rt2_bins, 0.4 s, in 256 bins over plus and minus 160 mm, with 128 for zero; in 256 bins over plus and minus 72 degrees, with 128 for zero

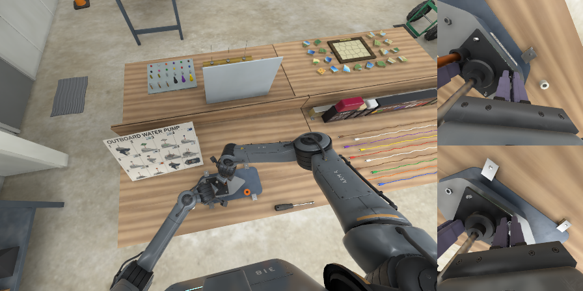R 359 -72 81, -3 4 -100, 70 -72 -5, 9. L 284 22 80, 3 -4 -100, -63 77 -5, 9. Base. Head -12 69. Camera 215 -11 967, 36 -7 -93, -20 -98 0

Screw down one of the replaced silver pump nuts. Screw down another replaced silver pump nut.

0 127 128 128 124 130 44 238 128 128 128 132 126 48 238 128 128 128 128 128
